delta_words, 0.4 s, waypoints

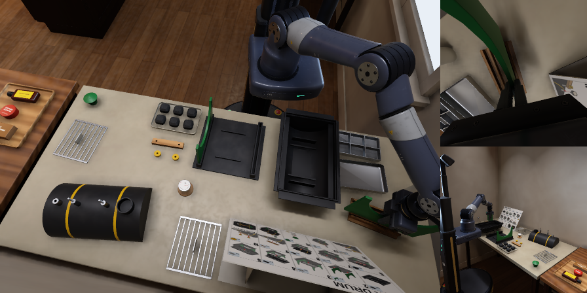R 524 793 168, -1 100 1, -40 0 -92, 8. Base. Camera 1630, 1 88 47, 100 -1 0

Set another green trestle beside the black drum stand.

R left 17 up 87 away 18 cw 14 close 8 B500500500
